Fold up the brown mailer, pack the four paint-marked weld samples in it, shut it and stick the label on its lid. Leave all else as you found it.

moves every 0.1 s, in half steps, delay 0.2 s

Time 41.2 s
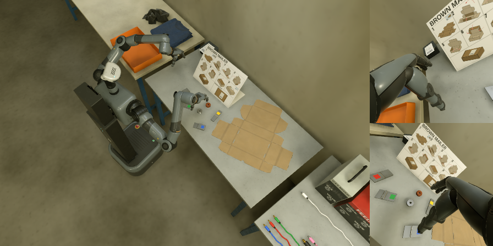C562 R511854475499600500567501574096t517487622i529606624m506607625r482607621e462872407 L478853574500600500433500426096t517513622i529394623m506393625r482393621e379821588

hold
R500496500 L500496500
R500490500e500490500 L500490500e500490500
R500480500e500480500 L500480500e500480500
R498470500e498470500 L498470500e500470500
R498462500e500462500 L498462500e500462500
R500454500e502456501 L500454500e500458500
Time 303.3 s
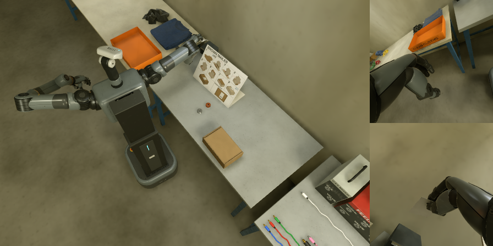C562 R514851626554552566533414539000t516540623i524550623m506555624r487552620e501780532 L303864524500600500457500410046t517484624i526422624m506422624r485422621e274772430

R386484477502464501500
R386484479504464499500
R386484479504464499500
R386484477502464500500
R386484477502462500500
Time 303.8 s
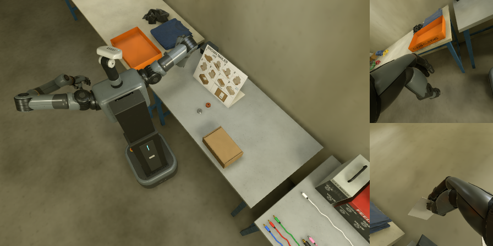C562 R482847621530550581519413546000t516540623i524550623m506555624r487552620e499774531 L303864524500600500457500410046t517484624i526422624m506422624r485422621e274772430

R388484479504462501500
R386484479504462501500
R387486481502464500500
R387484481502464500500
R384482480504462499500
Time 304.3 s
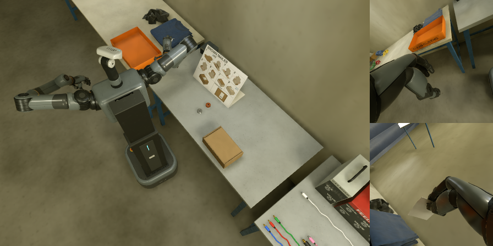C562 R451842615502548588503412547000t516540623i524550623m506555624r487552620e499775532 L303864524500600500457500410046t517484624i526422624m506422624r485422621e274772430

R386484479504462499500
R389484481502464501500
R385482482502462501500
R385484482502462500500e498540517
R387484481502464500500
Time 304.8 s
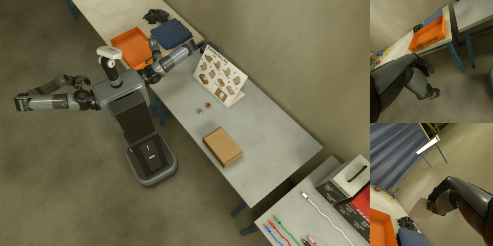C562 R419838610472545585488411543000t516540623i524550623m506555624r487552620e500784534 L303864524500600500457500410046t517484624i526422624m506422624r485422621e274772430

R385484482504462499500
R385484482504462499500
R385482484502462500500
R394484484502466500500
R434490491502478500500
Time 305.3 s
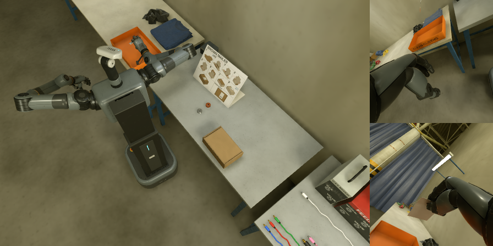C562 R387833605446543572475410534000t516540623i524550623m506555624r487552620e497799540 L303864524500600500457500410046t517484624i526422624m506422624r485422621e274771430

R477496497
hold
R501500498
hold
hold
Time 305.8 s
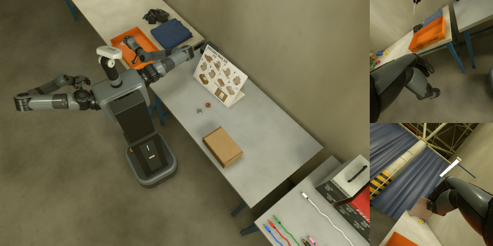C562 R379832603439542567471409531000t516540623i524550623m506555624r487552620e495803542 L303864524500600500457500410046t517484624i526422624m506422624r485422621e274771430

R498500500
R498500500t504514495i499490496m500495498
hold
hold
hold
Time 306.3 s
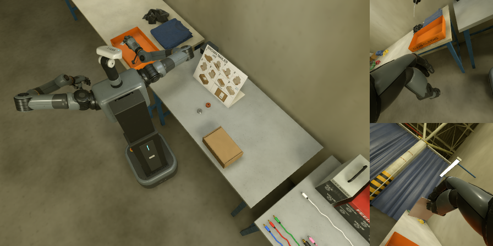C562 R379832603439542567471409531000t516540623i524550624m506555624r487552620e495803543 L303864524500600500457500410046t517484624i526422624m506422624r485422621e274771430

B499500498
B495500490
B488500479
B482501467
R507498496 L505496497 B476501457
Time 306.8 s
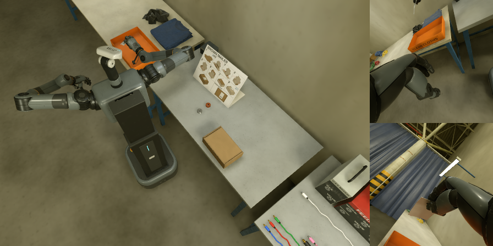C562 R383832602441543569472410532000t516540623i524550624m506555623r487552620e498804538 L305864525500600499455500411046t517484624i526422624m506422624r485422621e274771432

R507498496 B471501448
B466502441
L502500500 B462502433
R501498498 B459503429
B456503424
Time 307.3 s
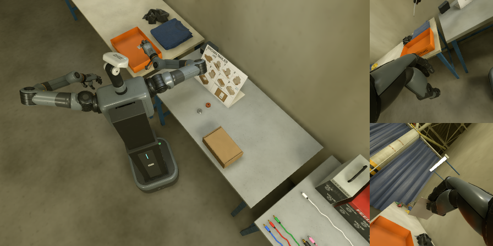C562 R421832587456542579479409537000t516540623i524550624m506555623r487552620e520803501 L329864528500600500438500422046t517484624i526422624m506422624r485422621e279771443

B455503421
B455504422
B455504421
B456503424
L498500500 B458503429
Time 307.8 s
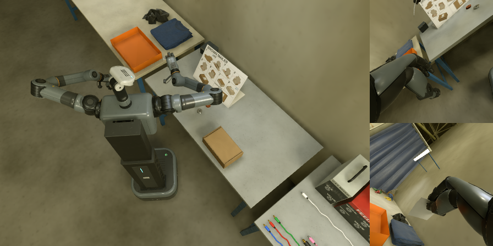C562 R469832552481542589491409541000t516540623i524550624m506555623r487552620e538803441 L364864522500600500417500444046t517484624i526422624m506422624r485422621e291771456

B461503433
B464503438
B468502446
B473502456
R497500503 B479501466
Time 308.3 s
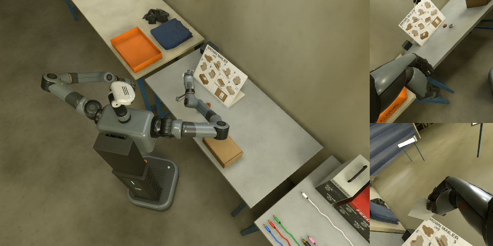C562 R499832513504542591501409542000t516540623i524550624m506555623r487552620e539803388 L390864510500600500406500466046t517484624i526422624m506422624r485422621e303771464

L497502503 B485501475
B491501485
R499502506 L497502503 B497501492
B500501492
B500501482
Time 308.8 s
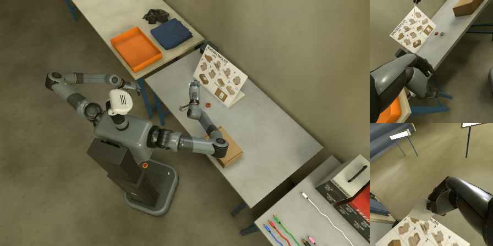C562 R506832498511542590505409542000t516540623i524550624m506555623r487552620e536803371 L397864504500600500404500473046t517484624i526422624m506422624r485422621e307771465

L502500501 B500501468
B500501458
R503500495 L503498497 B500501449
Ri499490495 B500501442
L502500500 B500501435
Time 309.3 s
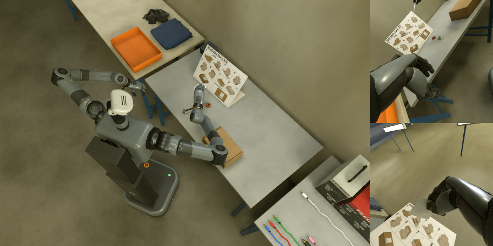C562 R519832486521542588510409541000t516540623i524550624m506555623r487552620e534803356 L411864505500600500401500485046t517484624i526422624m506422624r485422621e317771476

R500500498 B500501430
B500501426
R501498498 B500501421
B500501419
B500501419
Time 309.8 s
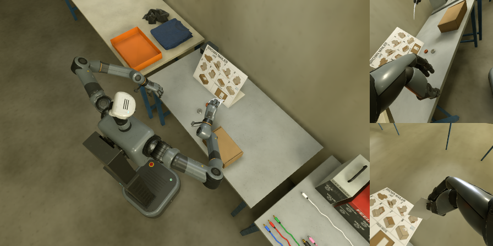C562 R542832452544542579520409537000t516540623i524550623m506555624r487552620e522803323 L443864499500600500401500511046t517484624i526422624m506422624r485422621e345771496

B500501421
B500501424
B500501429
B500501436
B501501442
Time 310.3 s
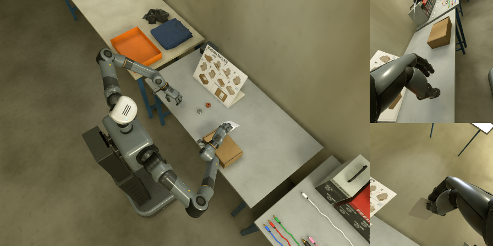C562 R556832410565542564530409530000t516540623i524550623m506555624r487552620e499803292 L474864483500600500408500539046t517484624i526422624m506422624r485422621e379771508

R499500502t503513495m500495497 B501501450
B501501460
L499500502 B500501470
B500501480
R499498502 B501501491
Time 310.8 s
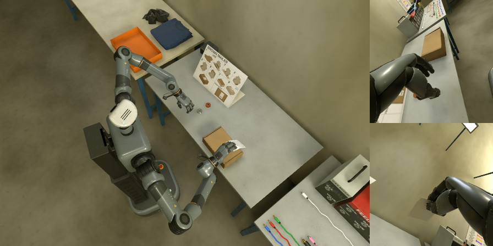C562 R558832383575542551535409524000t516539623i524550623m506554623r487552620e482803277 L491864469500600500416500555046t517484624i526422624m506422624r485422621e402771511

R499500504 L499500502
hold
hold
hold
hold
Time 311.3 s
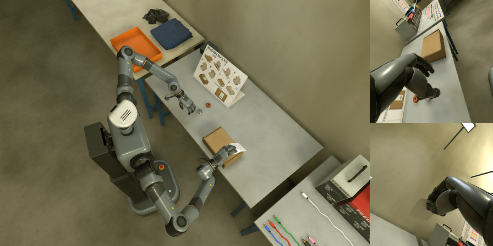C562 R558832381576542550535409524000t516539623i524550623m506554623r487552620e481804276 L492864468500600500417500556046t517484624i526422624m506422624r485422621e404771511

R495536530 L543508474500504500500t500495500i500504500m500504500r500505500e556508503 B500500500
R488572562 L588516447500510500500t500490500i499509500m500510500r501510500
R491590578 L610522433500512502500t500498499i500501500m500501500r500505500
R491590576 L612520433500512500500t500492499i500503500m500502500r500504500
R484584573500502500500 L604518435500512498500t500497500i500503500m500504500r500504500
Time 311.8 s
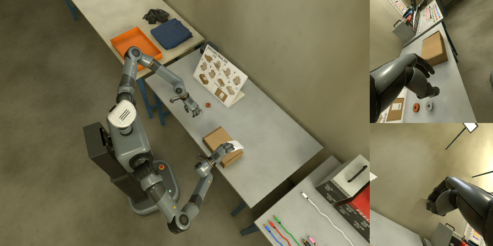C562 R556844392576542550535409524000t516539623i524550623m506554623r487552620e484820282 L507867460499600500421499561033t517478624i526428624m506428625r485429621e423773510

R477576571e513574565 L600516434500512498500m500505500
R484548545 L602516435501512498500t500498500i500504500m500505500
L604520437501512498500i500501500m500501500
Rt503514495i499489495m500496498 L608520434500512498500t501491498i500504499m500502499
R501500498500498502500 L599516438500510498500t500501500i500499500m500501500
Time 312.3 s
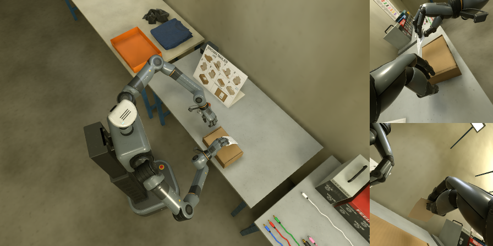C562 R553860406576542549535409523000t516539623i524550623m506554623r487552620e487836295 L535872442499600501428499570025t517474623i525431624m506432625r486433621e453783498

L559508462t500495499i500503500m500502500
R498498500 L520502487501502498500t499503501i500500501m500500501
Lt500498500i500501500m500501500
Lt500503501m500499500
hold
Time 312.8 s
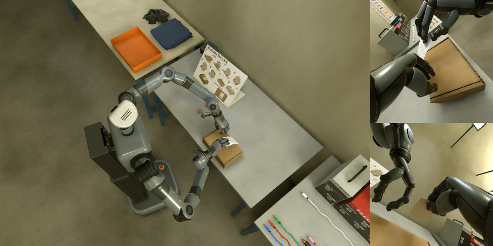C562 R553860406576542550535409523000t516539623i524549623m506554623r487552620e487835295 L549874433499600501432499573021t517471623i525433625m506434625r486433621e463790488

hold
R501500498 L502500500
R501500498 L502500500
hold
hold
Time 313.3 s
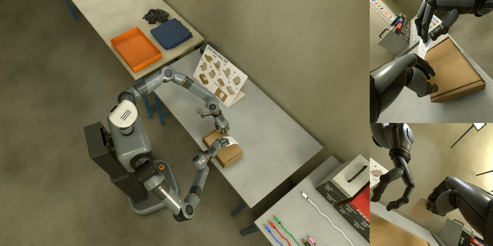C562 R554860405576542550535409523000t516539623i524549623m506554623r487552620e487835294 L549874434499600501432499573023t517473624i525433624m506433625r486433621e463790488

R495512497512500506500
R491526496522500513500
R489532496524498517500 L500500500
R489528498524498515500
R494518499514500509500
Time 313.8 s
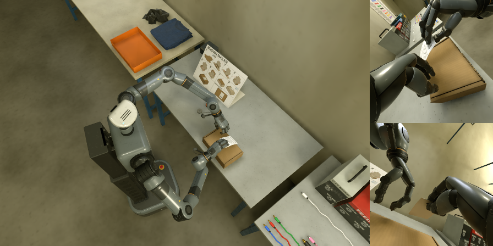C562 R552864405572542555543410512000t516539623i524549623m506554623r487552620e485838295 L549874433499600501432499573023t517473624i525433624m506433625r486433621e464790488

hold
R500500500500500502500
hold
R498502500
R496510499
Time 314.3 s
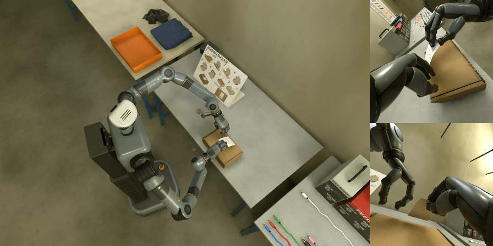C562 R551867405570541558547412506000t516539623i524549623m506554623r487552620e484839296 L549874433499600501432499573023t517473624i525433624m506433625r486433621e464791488

R495520497
R493528496
R490532494
R488534493
R488532493
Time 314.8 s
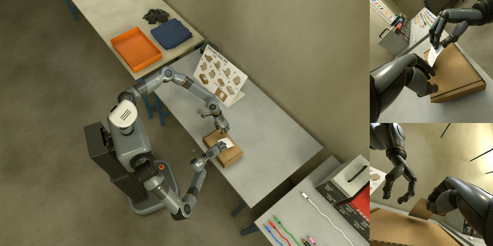C562 R550872404570541558547412506000t516539623i524549623m506554623r487552620e483841297 L549874433499600501432499573023t517473624i525433624m506433625r486433621e464791488

R488532493
R490530494 L503500493
R493518496 L520504461
L538508425
R501500498 L547510409500498500500
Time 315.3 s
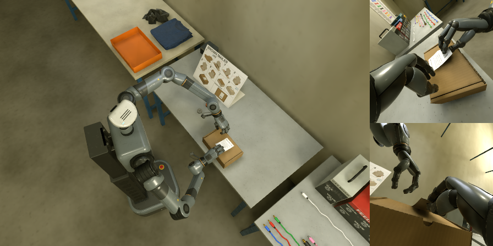C562 R547880402570541558547412506000t516539623i524549623m506554623r487552620e482843297 L551874430499600501432499573023t517473624i525433624m506433625r486433621e466791485

L545512411
L535518430
L524524453
L511532477
L504536491
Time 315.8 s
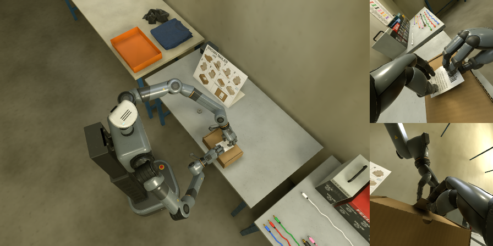C562 R547880402570541558547412506000t516539623i524549623m506554623r487552620e481843297 L561879410499600501431499572023t517473624i525433624m506433625r486433621e475798467

L502522500
L498510500i500499501
hold
Lt500501500
hold
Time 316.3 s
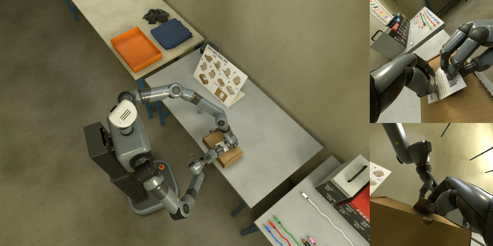C562 R547880402570541558547412507000t516539623i524549623m506554623r487552620e482843297 L562883409500600500431500572022t517473624i525435624m506433624r486433621e476801465

Li500498501
R500500502 Li500497501
R499500502
hold
Li500496501
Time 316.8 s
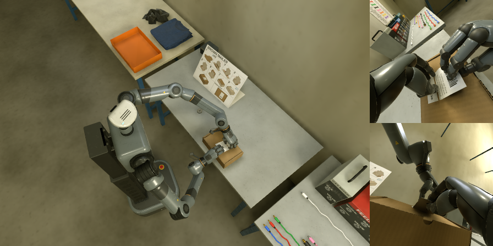C562 R547880402570541558547412506000t516539623i524549623m506554623r487552620e482843297 L562883409500600500431500572023t517473624i525435624m506433624r486433621e476802465

hold
hold
R500498500t502507498i500494497m500498499
R500496500t500499500i500499500m500499500 Li500496501
R498494499i500501500m500501500r500501500
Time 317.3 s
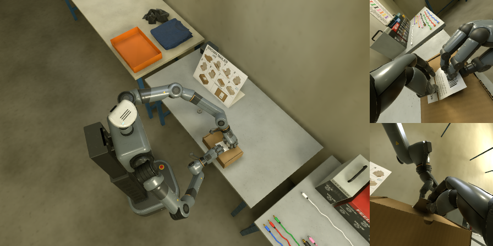C562 R547880402570541558547412506000t516539623i524550623m506554623r487552620e481843297 L562883409500600500431500572023t517473624i525434625m506433624r486433621e476801465

R495494497t500499500i500502500m500502500r500502500
R486496491t501499500i500503500m500503500r500503500 Li500495501m500500501
R474498484t501499499i500504500m500504500r500504500
R466498479t502495499i501509501m500507501r499509501 Lt499500500
R466498477t503495499i501509501m500505501 Li500498500
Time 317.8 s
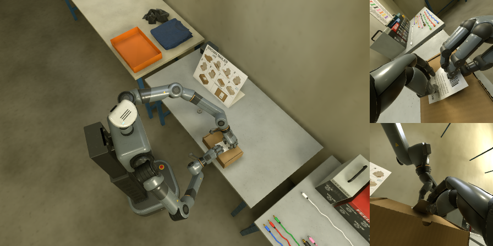C562 R544879401570541558547412507004t515534624i524552623m506557623r487555620e480842295 L562883409500600500431500572023t517473624i525432625m506435624r486433621e476801465

R473498473i501508501m500504501 Lm500498501
R482498465r500503500 Li500501500
R501494444 Li500502500m500498500
R523492421e504444456 Li500503499
R541486410494498501500t500501500 L494508501
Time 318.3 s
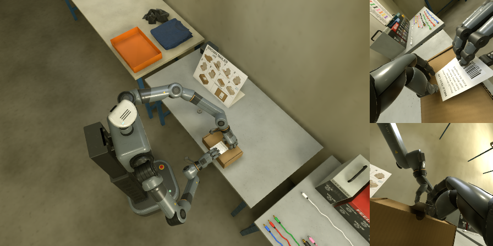C562 R539878391570541558547412507017t517529623i525562624m506563624r486563621e477837288 L562883409500600500431500572024t516473624i526431625m506434625r486433621e476801465

R554480407486498503500 L489508498i500503500
R561470410477498505500t500501501 L482508492t501500500
R562468414471498509500 L476508487
R560468420471498509500 L472508486
R553472428473498506500t500501500 L472508486t501501500i500499500m500499501
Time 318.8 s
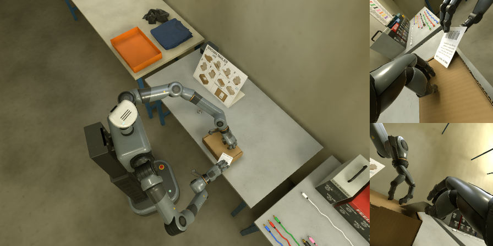C562 R552872367567553552550416521016t517530624i525563624m506563624r486564621e478813276 L560883407500600500431500572022t517473623i525434625m506433624r486433621e476800466

R543478445479500505500 L472508484
R530484462484500504500t499501500 L469508483
R517490477492500502500 L467508481i500499500
R508496490496500501500 L466510479i500499500
L464510480
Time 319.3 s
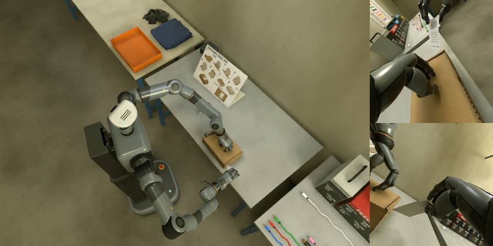C562 R562867353564564543553423535015t517531624i525563624m506563624r486564621e478798273 L553883403501600500431500572023t517473623i525434625m506433624r486433621e475795468

L467510481
L477510489
hold
R500500500 Lt500500501
hold
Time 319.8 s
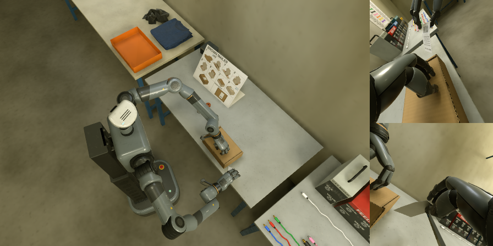C562 R562867353564564542553423536015t517531624i525563624m506563624r486564621e478798273 L547883399501600501431500572023t517473623i525433625m506433624r486433621e476791468

Rt500499499
Lm500498501
hold
hold
Lt500502500
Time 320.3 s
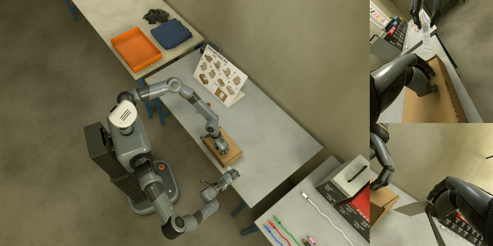C562 R562867353564564542553423536016t517530623i525563624m506563624r486564621e478798273 L547883399500600501431500572023t517472624i525433625m506433625r486433621e476791467

Rt500500501
Ri500499501m500499501r500498500 L496508499
Rt500504500i500496500m500496500r500495500 L496496499t501502500
Rt500505500i500495500 L496480501
Rt500505500i499494500m500495500r500495500 L498466509t501500500m500499501
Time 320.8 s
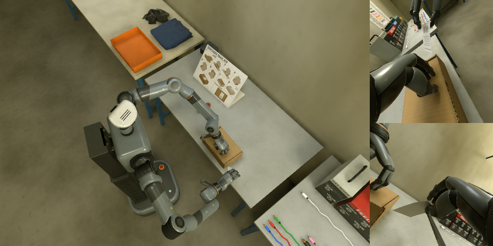C562 R562867353564564542553423536014t517531624i525562625m506561625r486562621e478798273 L547883399500600501431499572024t517474624i525433625m506433625r486433621e476790467

Rt500504500i500495500m500496500r500495500 L498466519t500499500m500501500
Rt500504500i499494500m500496500r500495500 L501472539m500502499
Rt500505500i500495500m500495500r500495500 L502482555
R499498506500502500500t500501500m500495500r500496500 L505490573
R497494515500504498500t501504498i500497498m500500499r500495500 L504494581
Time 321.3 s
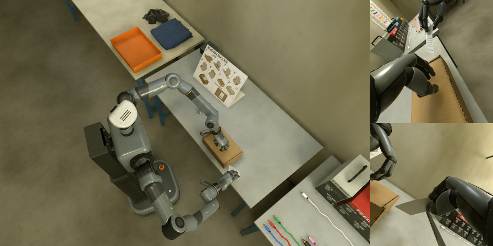C562 R562867353564564542553423536000t517538624i524553625m506555624r487554621e478798273 L547876407500600501431499572024t517473624i525433625m506433625r486433621e473785474

R493486530500508498500t502511496i499493497m500500499 L504494579
R489478548501514496500t502518493i499491496m500498498 L502496571
R484472565501520494500t502516494m500496498 L502498561
R483470576500522492500i499490496m500495498r500499500 L504498552
R482476582500524492500 L503498540
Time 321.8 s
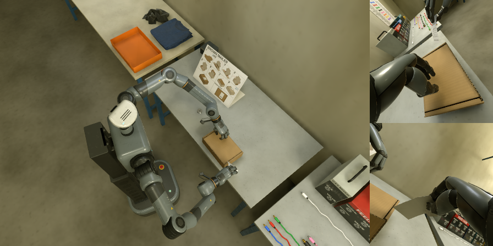C562 R560862363569562536555422530000t517540623i524552625m506554624r487549621e478804274 L548874426500600501431499572024t517473624i525433625m506433625r486433621e466788485

R483484586500526492500r500499500 L502498528
R482494588498526492500e527610564 L500500518
R480498591498526490500e529608582
R480502591500526490500e527604597
R480504591500526492500e521594608
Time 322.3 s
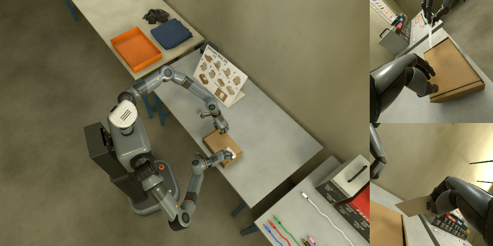C562 R556859385580557518555418518000t517540622i524551624m506554624r487548621e484830288 L548874433499600501431499572024t517473624i525433625m506433625r486433621e463789488

R480504591498526492500e515582620
R482504588498526492500e510566621
R486502557501516496500e504536581
R493500522
hold
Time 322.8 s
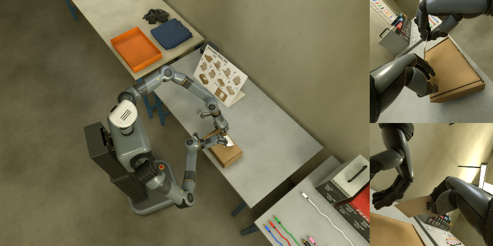C562 R552860407586552499552415507000t517540622i524551624m506554624r487548621e488849316 L548874434499600501431499572024t517473624i525433625m506433625r486433621e463789488

hold
hold
L500500502
hold
L499498502
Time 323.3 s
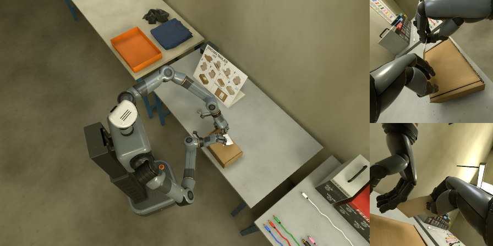C562 R552860407586552499552415507000t517540622i524551624m506554624r487548621e488849316 L548874433499600501431499572024t517473624i525433625m506433625r486433621e463789488

hold
hold
hold
Rm500495497r500504500
hold
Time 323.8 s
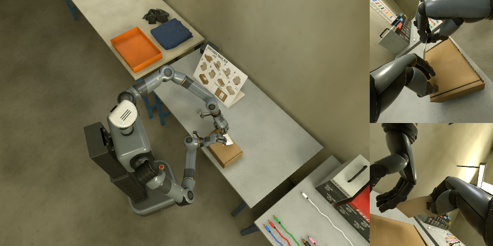C562 R552860407585552499552415507000t517540622i524551624m506554624r487548621e488849316 L548874434499600501431499572024t517473624i525433625m506433625r486433621e463789489

hold
Rr500504500
Rm500495498r500504500 L500500500
hold
Rr500504500
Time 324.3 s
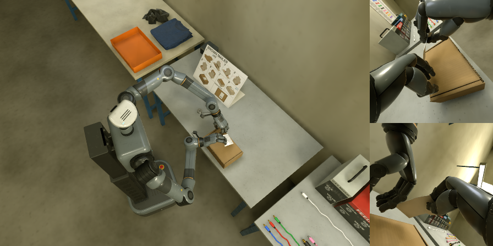C562 R552860407585552499552415507000t517540622i524551625m506554624r487554621e488849316 L548874434499600501431499572024t517473624i525433625m506433625r486433621e463789489

Rr500504500
hold
hold
R500512500488496494500
R502526500477494489500
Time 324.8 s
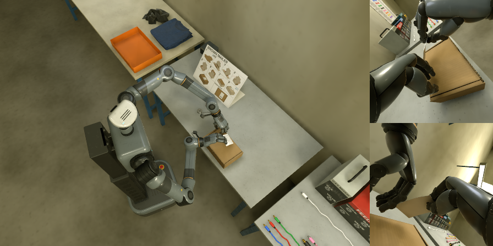C562 R552860407585552499552415507000t517540622i524551624m506554624r486559621e488849316 L548874434499600501431499572024t517473624i525433625m506433625r486433621e463789489

R501530498474492485500
R501532498477492489500
R502534500485494495500
R500534498492498500500
R491530496495500503500
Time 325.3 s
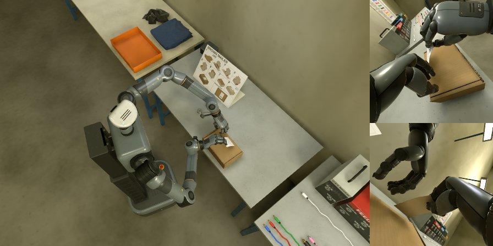C562 R552867406590543496543414526000t517540622i524551624m506554624r486559621e489848315 L548874434499600501431499572024t517473624i525433625m506433625r486433621e463789489

R486524491496500507500
R483520490496500509500
R483522490494500508500
R486528491492500510500e498500492
R490534492491500514500 L503500495
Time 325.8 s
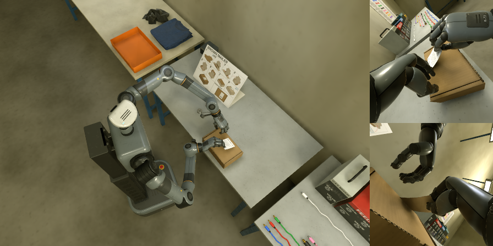C562 R549874404588548493547417531000t517540622i524551624m506554624r486559621e486849313 L548874434499600501431499572024t517473624i525433625m506433625r486433621e463789489

R495530497489500515500 L516502472
R496524499489500515500 L531504446
R498512499 L541506429
L546508426
R500500500500500502500 L543510430
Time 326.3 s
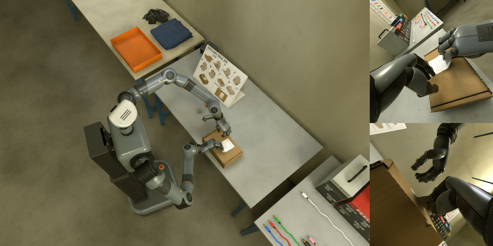C562 R547881403582557489556426537000t517540622i524552625m506553624r486559621e486849312 L554875424499600501431499572024t517473624i525433625m506433625r486433621e469791480

L539512438
L525522459
L512528481
L503518495
L500506500
